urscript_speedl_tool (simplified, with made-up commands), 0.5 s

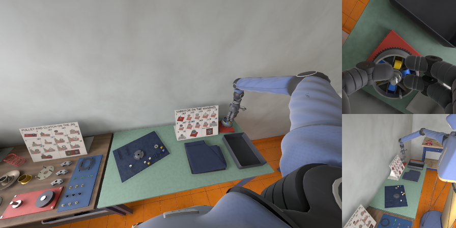R 587 800 760, 10 98 -15, -76 -2 -65, 14, tips 0 -19 158, 15 17 160, -15 18 161. Base. Camera 1734, 0 69 72, 100 0 0

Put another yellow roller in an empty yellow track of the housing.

speedl(in_tool([0.071, 0.163, -0.009, 0.01, -0.03, -0.02]), a=5)
rq_move(211)
set_thumb([0.000, -0.006, 0.000])
set_index([0.000, 0.006, 0.000])
set_middle([0.000, 0.006, 0.000])
set_base([0.000, 0.000, 0.000])
